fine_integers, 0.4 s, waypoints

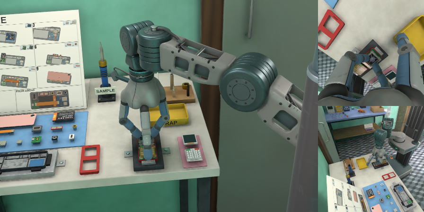R 553 234 52, 0 0 -100, -17 -99 0, 20, tips 0 -20 157, 97 0 156, 0 19 158, -97 0 156. Base. Camera -378 407 705, 83 -19 -52, -25 -97 -4
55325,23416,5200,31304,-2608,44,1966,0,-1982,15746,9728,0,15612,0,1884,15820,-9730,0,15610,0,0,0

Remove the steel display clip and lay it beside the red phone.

57939,27694,6956,31303,-2606,43,507,0,1382,13466,9716,0,15621,0,-2740,11911,-9719,0,15618,20,0,0
